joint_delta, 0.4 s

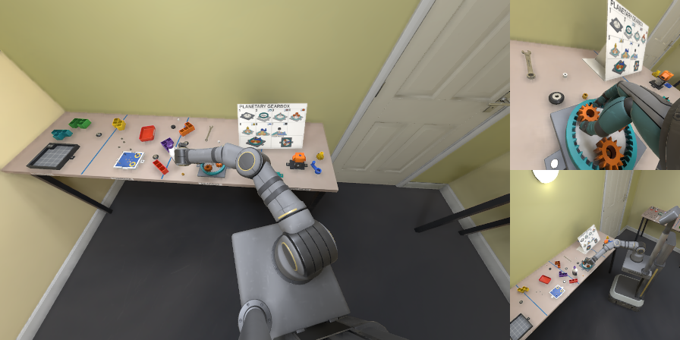R joints -11 80 56 58 76 -85 -28, 594 239 35, 38 9 -92, 29 -96 2, 18, tips 13 18 104, 12 59 106, 5 38 53. Torso joints 474. Base. Camera 10 143 716, 55 -13 -82, -23 -97 0

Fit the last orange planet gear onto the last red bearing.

R499504498498499503501485t499509499i501492498m500500500 B500500500
